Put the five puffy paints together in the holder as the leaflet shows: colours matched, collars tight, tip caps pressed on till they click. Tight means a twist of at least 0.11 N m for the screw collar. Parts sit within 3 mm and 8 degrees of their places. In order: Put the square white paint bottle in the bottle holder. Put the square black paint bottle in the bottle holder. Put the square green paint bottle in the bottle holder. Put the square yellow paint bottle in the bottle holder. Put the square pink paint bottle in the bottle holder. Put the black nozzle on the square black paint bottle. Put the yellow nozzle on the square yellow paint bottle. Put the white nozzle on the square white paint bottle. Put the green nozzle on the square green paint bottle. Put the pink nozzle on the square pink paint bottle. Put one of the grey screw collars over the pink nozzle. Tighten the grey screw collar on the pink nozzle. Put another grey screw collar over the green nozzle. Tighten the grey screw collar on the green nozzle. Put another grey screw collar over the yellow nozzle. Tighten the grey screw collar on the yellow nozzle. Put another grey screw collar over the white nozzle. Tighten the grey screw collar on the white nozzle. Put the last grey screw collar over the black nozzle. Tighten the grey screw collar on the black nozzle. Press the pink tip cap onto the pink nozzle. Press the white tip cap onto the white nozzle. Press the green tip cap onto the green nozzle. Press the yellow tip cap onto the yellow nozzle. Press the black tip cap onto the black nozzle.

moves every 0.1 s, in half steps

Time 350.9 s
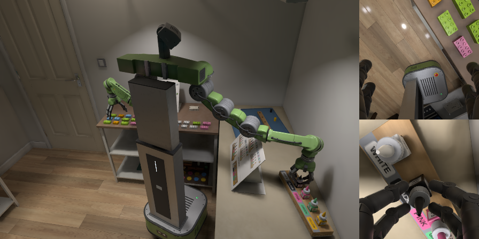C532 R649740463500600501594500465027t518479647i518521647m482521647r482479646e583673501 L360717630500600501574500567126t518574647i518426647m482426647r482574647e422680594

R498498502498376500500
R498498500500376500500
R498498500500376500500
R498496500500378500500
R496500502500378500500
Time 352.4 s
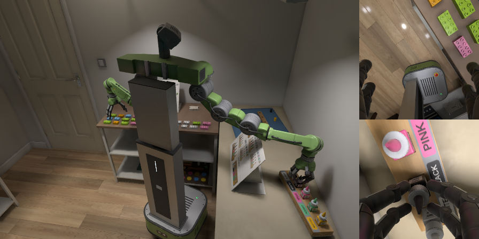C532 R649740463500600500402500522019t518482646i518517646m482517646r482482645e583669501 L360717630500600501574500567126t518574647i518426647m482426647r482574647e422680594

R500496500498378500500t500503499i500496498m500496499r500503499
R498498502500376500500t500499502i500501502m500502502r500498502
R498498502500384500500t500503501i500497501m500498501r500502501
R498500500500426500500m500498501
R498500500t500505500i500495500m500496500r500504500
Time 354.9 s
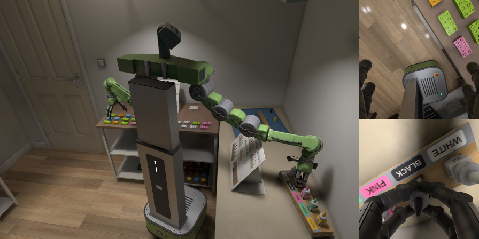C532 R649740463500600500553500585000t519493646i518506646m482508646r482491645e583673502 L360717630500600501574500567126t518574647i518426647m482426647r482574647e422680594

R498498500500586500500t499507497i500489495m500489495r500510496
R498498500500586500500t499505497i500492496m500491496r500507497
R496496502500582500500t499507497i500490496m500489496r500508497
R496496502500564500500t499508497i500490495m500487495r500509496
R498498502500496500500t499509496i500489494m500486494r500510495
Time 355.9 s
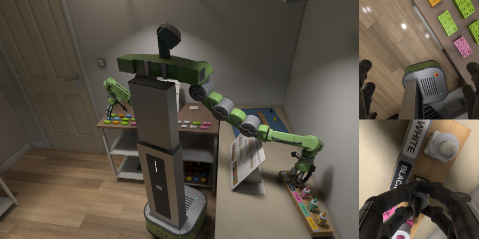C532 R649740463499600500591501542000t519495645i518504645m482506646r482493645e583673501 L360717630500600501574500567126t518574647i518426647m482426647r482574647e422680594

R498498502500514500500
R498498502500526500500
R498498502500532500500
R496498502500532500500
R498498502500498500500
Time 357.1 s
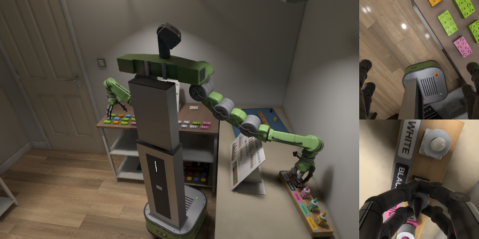C532 R650741463499600500595501531000t519494645i518503645m482507646r482493645e583672501 L360717630500600501574500567126t518574647i518426647m482426647r482574647e422680594

Rt499489501i500513501m500510500r500490501
Rt499488501i500515501m500511501r500489501
R498492502t499488501i500516502m500512501r500487502
Rt499494501i500516503m500508501r500486503
R496498502t500499500i500506501m500502500r500494501
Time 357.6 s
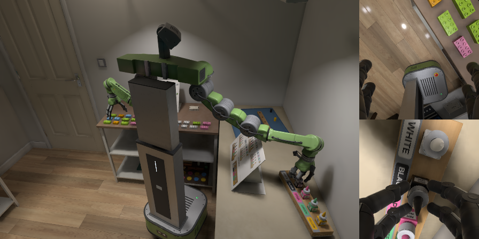C532 R650740463499600500595501531025t518480647i518521647m482520646r482480647e583672502 L360717630500600501574500567126t518574647i518426647m482426647r482574647e422680594

R496496500i500500501m500499500r500500501
R498478500t500502500i500497500
R498454500r500503500
R498430502
R496420510t500497500i500502499m500503500r500498499
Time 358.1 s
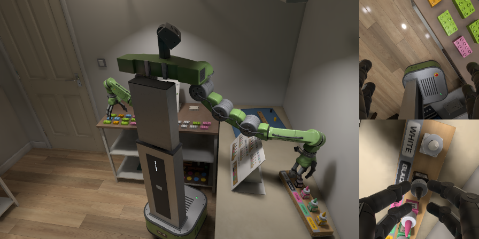C532 R650730463500600499595500530021t518482647i518519647m482518646r482482647e583672502 L360717630500600501574500567126t518574647i518426647m482426647r482574647e422681594

R494426538t500494500i500505500m500505500r500495500
R490448572500498502500
R487470606500496502500
R485484628500494502500
R483494638502492502500
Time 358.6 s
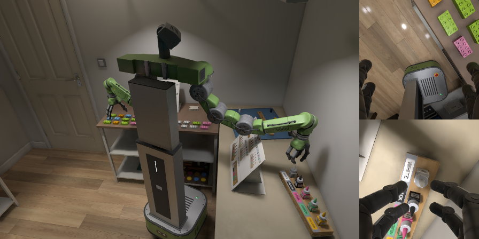C532 R647720486500600499594500533032t518476647i518523647m482523646r482477647e579678512 L360717630500600501574500567126t518574647i518426647m482426647r482574647e422681594

R483498640502488502500
R483500638502486502500
R481500638502484502500
R483500638502484502500
R483500638502484502500
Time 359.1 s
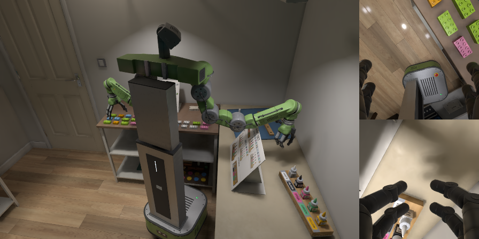C532 R644719521500600499589500545032t518476647i518523647m482523646r482477647e573684529 L360717631500600501574500567126t518574647i518426647m482426647r482574647e422681594

R485500638502484502500
R485500636502484500500
R485500636502484500500
R481500636502482500500
R479498634502482500500
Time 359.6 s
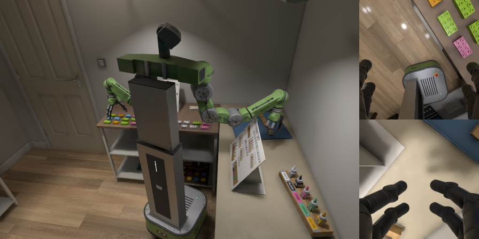C532 R640720556500600499582500558032t518476647i518523647m482523646r482477647e570685544 L360717631500600500574500567126t518574647i518426647m482426647r482574647e422681594

R473498632502484500500
R465498630502484500500
R457500628502484500500
R453498626502484500500
R449498626502484500500
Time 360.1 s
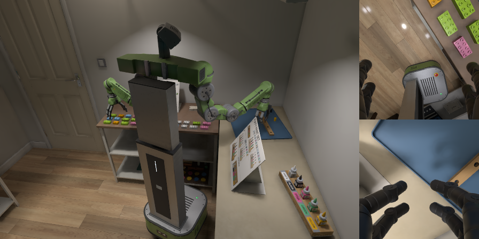C532 R631720590500600499573500569032t518476647i518523647m482523646r482477647e567685558 L360717631500600500574500567126t518574647i518426647m482426647r482574647e422680594

R449498624502484500500
R449498624502484500500
R451498624502484500500
R451498626502484500500
R451498626502486500500
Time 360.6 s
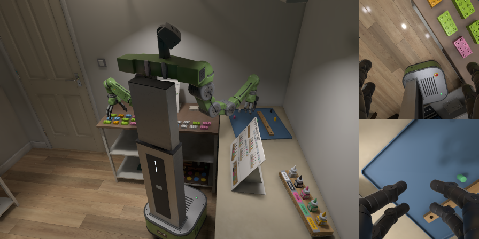C532 R619720622500600499562501578032t518476647i518524647m482523646r482477647e564684574 L360717631500600500574500567126t518574647i518426647m482426647r482574647e422680594

R451500624502488500500
R451510622502490500500
R455526616502492500500
R461558598
R472588576
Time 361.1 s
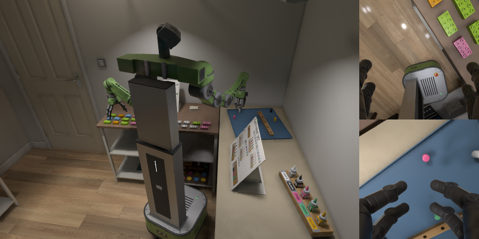C532 R608728652499600498557502582032t518476647i518524647m482523646r482477647e562678591 L359717631500600500574500567126t518574647i518426647m482426647r482574647e422680594

R482604548
R490600526504500498500
R498578508
R502552500
R504524496
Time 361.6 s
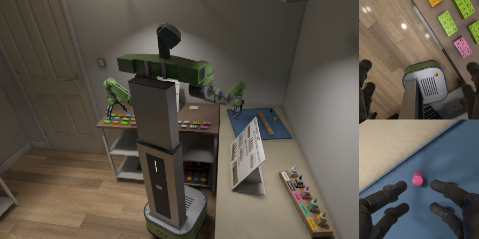C532 R606748657500600499557501582032t518476647i518524647m482523646r482477647e561676596 L359717631500600500574500567126t518574647i518426647m482426647r482574647e422680594

R500508496
hold
hold
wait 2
R502498496
R504498494
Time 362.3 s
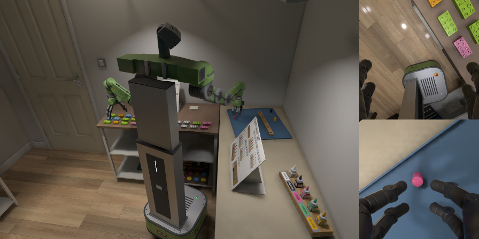C532 R606749657500600500557500582032t518476647i518524647m482523646r482477647e561677595 L359717631500600500574500567126t518574647i518426647m482426647r482574647e422680594

hold
hold
hold
R496514496t500501500i500498499m500499500r500502499
R496528496t500506498i500490497m500492498r500510497
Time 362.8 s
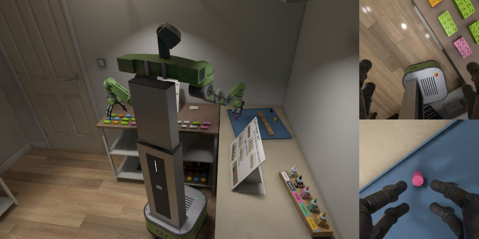C532 R607751657500600500557500582030t518477647i518523646m482523646r482478646e562677595 L359717631500600500574500567126t518574647i518426647m482426647r482574647e422680594

R496534496t500502500i500497500m500499500r500503500
R498524498t500504501i500497501m500496501r500503501
R498516496t500503501i500498501m500498501r500502501
Rt500504500i500496500m500496500r500504500
Rt500506500i500495500m500495500r500505500
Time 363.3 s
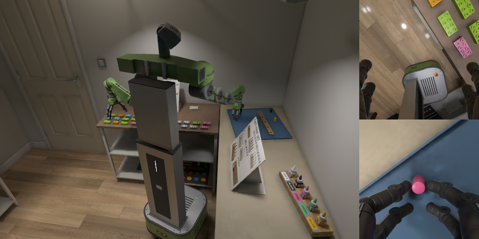C532 R606755657500600500557500582018t518483647i518516646m482517646r482484646e562675596 L359717631500600500574500567126t518574647i518426647m482426647r482574647e422680594

Rt500509497i500488496m500488496r500511496
Rt500519492i500474488m500474488r500525488
Rt500524487i500466480m500469481r500531481
Rt500519491i500472485m500481490r500519490
Rt500518492i500475487m500485492r500516492
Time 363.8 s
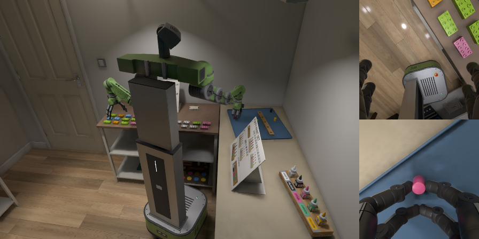C532 R606756657500600500557500582012t518486646i518514646m482506642r482495642e562676596 L359717631500600500574500567126t518574647i518426647m482426647r482574647e422680594

Rt500516493i500477489m500487494r500513494
Rt500514494i500479491m500488495r500512495
Ri500480492m500490496r500510496
R498496498t501516494i500477490m500487494r500513494
R500486498t501524488i500466480m500476485r500524485
R500476498t500527485i500461476m500471481r500528481
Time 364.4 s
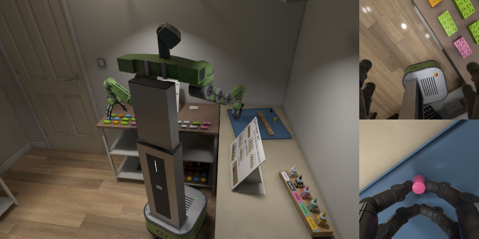C532 R606755657500600500557500582012t519486646i518514646m482506643r482495643e562676595 L359717631500600500574500567126t518574647i518426647m482426647r482574647e422680594

R500472498t500528484i500460475m500470480r500529480
R498476496
hold
R498494498
hold
hold
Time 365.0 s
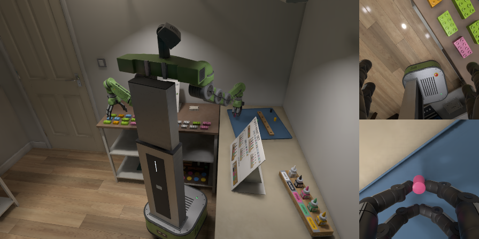C532 R606750657500600500557500582011t518487646i518514646m482505643r482495643e561677595 L359717631500600500574500567126t518574647i518426647m482426647r482574647e422680594

B499499500
B493493500
B484482499
B475472499
B472470499
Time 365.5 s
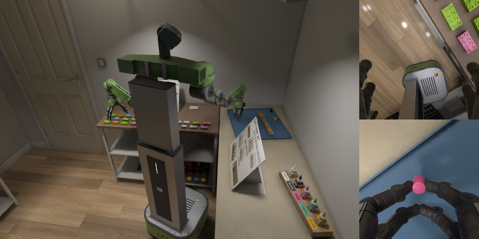C532 R609751650500600499557500582011t518487646i518514646m482505643r482495643e564678586 L361718624500600500574500567126t518574647i518426647m482426647r482574647e425680586

B477475499
B488487499
hold
hold
hold
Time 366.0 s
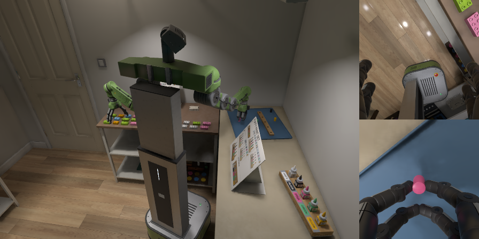C532 R612750639500600500557500582011t518487646i518514646m482505643r482495643e566677578 L365717614500600501574500567126t518574647i518426647m482426647r482574647e427681578

hold
hold
hold
hold
hold
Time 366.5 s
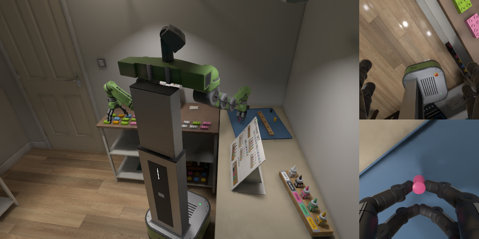C532 R612750639500600500557500582011t518487646i518514646m482505643r482495643e566677578 L365717614500600501574500567126t518574647i518426647m482426647r482574647e427680578

hold
hold
R498476496
R502450492
R506416484
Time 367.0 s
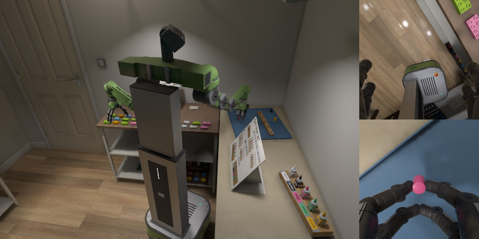C532 R612746640500600500557500582011t518487646i518514646m482505643r482495643e566679577 L365717615500600500574500567126t518574647i518426647m482426647r482574647e427680578

R510392476
R518386456
R528396434
R540426406498496502500
R550456388498494502500
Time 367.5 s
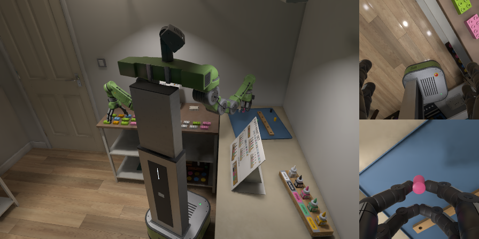C532 R617721627501600501556499583011t518487646i518514646m482505643r482495643e568681571 L365717615500600500574500567126t518574647i518426647m482426647r482574647e427680578

R554482376498492502500
R556492372498490500500
R556498372496488500500
R556500372496486500500
R556500372496484500500
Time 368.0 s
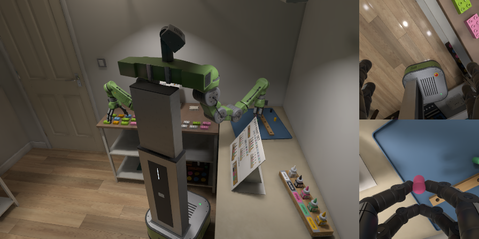C532 R631718595501600501548499588011t518487646i518514646m482505643r482495643e572684554 L365717615500600500574500567126t518574647i518426647m482426647r482574647e427680578

R556500372498484500500
R554500374498486500500
R552500372498486500500
R550500372498486500500
R546498370498484500500
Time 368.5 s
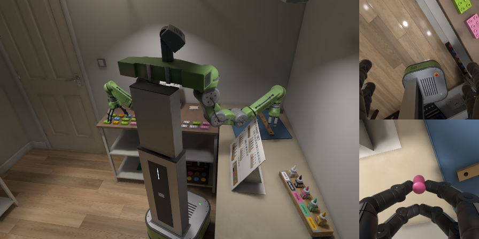C532 R645719563501600500536499593011t518487646i518514646m482505643r482495643e576683539 L365717615500600500574500567126t518574647i518426647m482426647r482574647e427680578

R536498370498484500500
R530498368498486498500
R522498366498486498500i501460475
R516496366498486498500
R508498366498486500500
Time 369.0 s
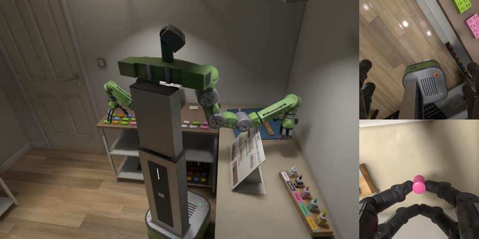C532 R652718529501600500523500597011t518487646i518514646m482505643r482495643e579682524 L365717615500600500574500567126t518574647i518426647m482426647r482574647e427680578

R504500364498486500500i501460475
R502498364498486500500i501460475
R502498364498484500500i501460474
R502498364498484498500
R500498364498486498500
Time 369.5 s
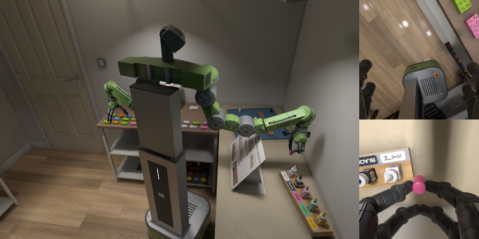C532 R653719494501600500509500600011t518487646i518514646m482505643r482495643e580679509 L365717615500600500574500567126t518574647i518426647m482426647r482574647e427680578

R500498364498488498500
R502498366498488500500
R502498366498490500500
R502498368498494498500i501460474
R500504382498496498500i501460474
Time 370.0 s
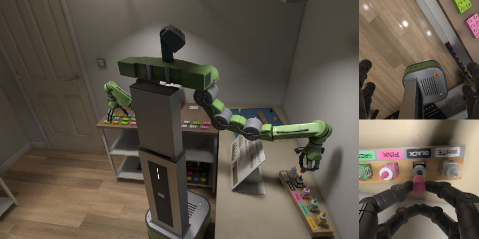C532 R653719459501600500500500600011t518487646i518514646m482505643r482495643e585672492 L365717615500600501574500567126t518574647i518426647m482426647r482574647e427680578

R500510404i501460474
R500516440i501460474
R500520470i501460474
R500516492i501460474
Ri501460474
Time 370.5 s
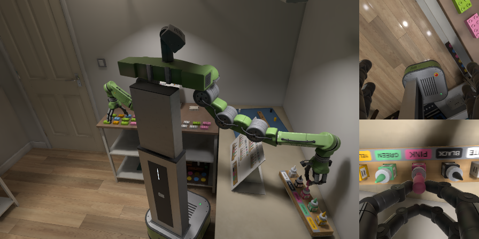C532 R653723444501600500499500600011t518487646i518514646m482505643r482495643e587668484 L365717614500600501574500567126t518574647i518426647m482426647r482574647e427680578

Ri501460474
Ri501460474
Ri502460474
Ri502460474
R498498502i502460474
R496498504i502460474
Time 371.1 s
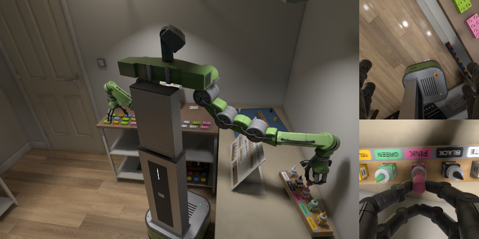C532 R653723445501600499499501600011t518487646i518514646m482505643r482495643e587669484 L365717614500600501574500567126t518574647i518426647m482426647r482574647e427680578

Ri502460474
R498498502i502460474
Ri502460474
Ri502460474
R500504500i502460474
R502512498502500498500i502460474
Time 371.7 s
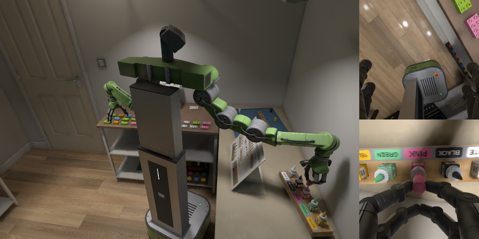C532 R653724445501600499499501600011t518487646i518514646m482505643r482495643e586669485 L365717614500600501574500567126t518574647i518426647m482426647r482574647e427680578

R502522498i502460474
R502528498i502460474
R500528500i502460474
R498522502i502460474
R498516502i502460474
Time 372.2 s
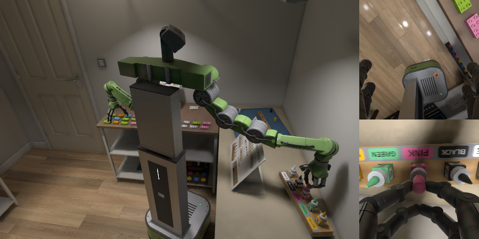C532 R654730444502600500499500600011t518487646i518514646m482505643r482495643e587670484 L365717614500600501574500567126t518574647i518426647m482426647r482574647e427680578

R498512500t500527485i502460474
R498512500i502460474
R498514500i502460474
R498518502i502460474
R498522502i502460475
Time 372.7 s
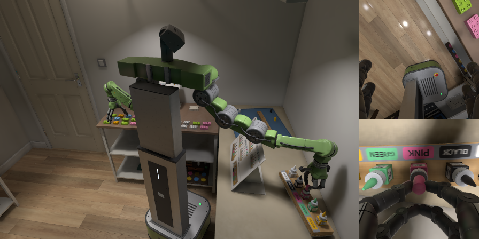C532 R654732444502600499499501600011t518487646i518514646m482505643r482495643e587670484 L365717615500600500574500567126t518574647i518426647m482426647r482574647e427680578

R498524502i502461475
Ri502461475
R498518502t500514494i501478490m500484492r500516492
R498510502t500499500i500499500m500499500r500501500
R498502502i500501500m500501500r500499500
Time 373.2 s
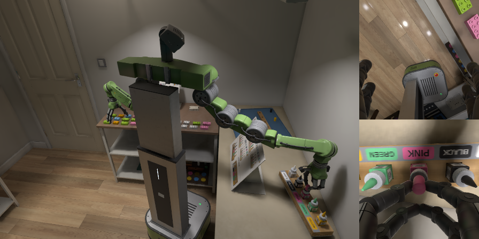C532 R654732444502600499499501600013t518486646i518514646m482506643r482495643e587670484 L364717615500600500574500567126t518574647i518426647m482426647r482574647e427681578

R498494500t500499500i500501500m500501500r500499500
R498490500t500499500i500501500m500501499r500499499
Rt500498500i500502500m500502500r500498500
Rt500494500i500505500m500509501r500491501
Ri500505500m500510502r500489502
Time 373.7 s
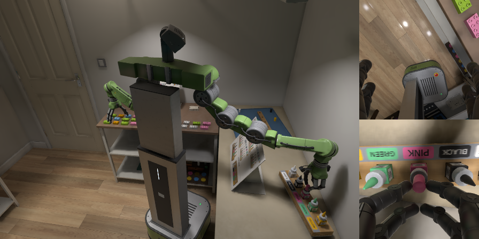C532 R654731444502600500499500600020t518482646i518518646m482510644r482491644e587671484 L365717614500600501574500567126t518574647i518426647m482426647r482574647e427680578

Rt500497500i500503500m500510502r500490502
R498486502r500493502
R500464500m500504501
R500442512t500498500i500502500m500505501r500495501
R498434534
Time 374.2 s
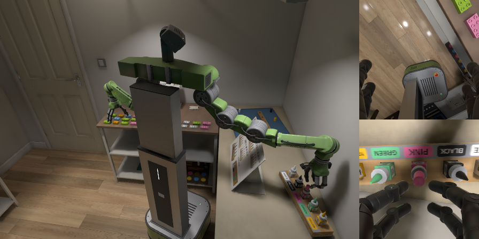C532 R654725445502600500499500600027t518479646i518521646m482520646r482480646e587669484 L365717614500600501574500567126t518574647i518426647m482426647r482574647e427680578

R498442570
R500458606500502502500
R500476634500506502500
R502490644502508502500
R502498646502510502500
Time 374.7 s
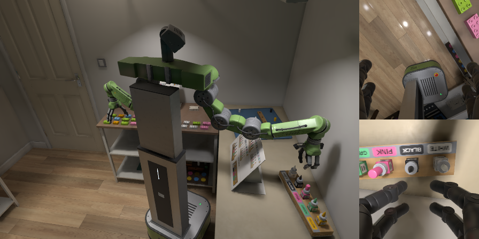C532 R655716471503600499503501600030t518477646i518523646m482523646r482477647e584674498 L365717615500600501574500567126t518574647i518426647m482426647r482574647e427681578

R502500646502510502500
R500500644502510500500
R500500644502510500500e492506566 Le500502500
R500500644502510502500e494498564 Le500504500
R500498644502510502500
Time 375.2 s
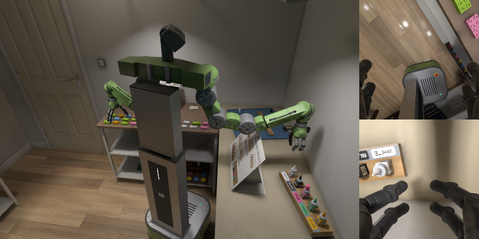C532 R656716508502600499512501599030t518477646i518523646m482523646r482477647e582678516 L365717615500600501574500567126t518574647i518426647m482426647r482574647e427681578

R500500644502510500500
R502498642502510500500
R502498642502510500500
R500498642502510500500
R500502640502510498500
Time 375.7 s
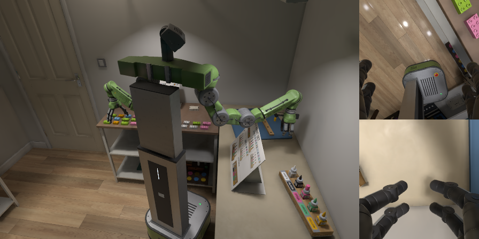C532 R657716545502600499521501598030t518477646i518523646m482523646r482477647e584678532 L365717615500600500574500567126t518574647i518426647m482426647r482574647e427681578

R500508638502508498500
R500524618
R500544588502502500500
R500554552
R500548520
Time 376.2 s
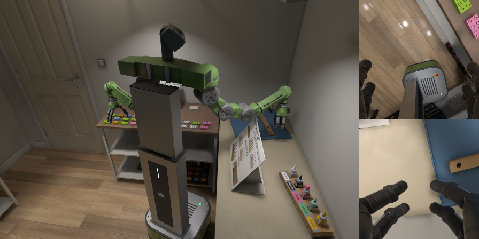C532 R658724572501600499525501597030t518477646i518523646m482523646r482477647e587677545 L365717615500600500574500567126t518574647i518426647m482426647r482574647e427681578

R498534500
hold
hold
hold
R498500500
